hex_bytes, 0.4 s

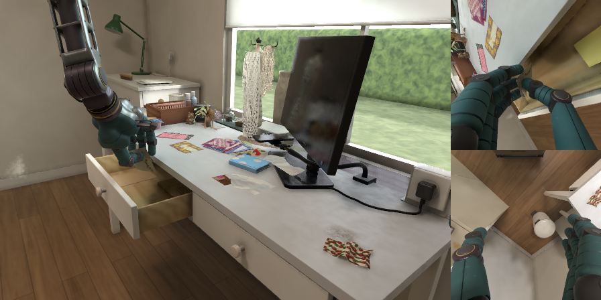R 271 161 157, 0 100 0, 15 0 99, 202, tips 0 -119 232, 37 116 235, 0 116 235, -37 116 235. L -277 367 966, 14 77 62, -14 64 -76, 0, tips 0 4 229, 37 -18 233, 0 -25 234, -37 -22 233. Camera 1145, 1 34 94, 100 -3 0

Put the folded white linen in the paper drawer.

8008008008008008000008008008008008008008008008008008008007227E088B7D75A5545FFF800800800800800800800800800800800800
